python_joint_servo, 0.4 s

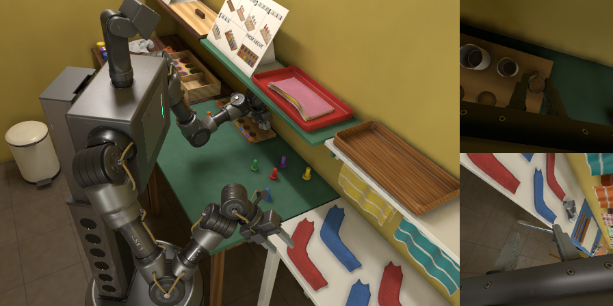R joints 24 17 -21 131 14 -108 -74, 549 -251 270, 69 -6 -72, 72 -6 69, 50. L joints 15 12 38 96 -7 -90 6, 490 587 73, 33 26 -91, 62 -78 0, 24. Torso joints 765. Base. Camera 435 -893 1155, -6 75 -66, 99 12 5
right.servo_j([0.411, 0.296, -0.367, 2.287, 0.244, -1.884, -1.292])
right.gripper.move(0.050)
left.servo_j([0.260, 0.201, 0.657, 1.674, -0.120, -1.569, 0.104])
left.gripper.move(0.024)
torso.move(0.765)
base.move(0.000, 0.000, 0.000)

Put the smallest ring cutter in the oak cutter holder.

left.servo_j([0.264, 0.205, 0.655, 1.658, -0.120, -1.558, 0.104])
left.gripper.move(0.021)
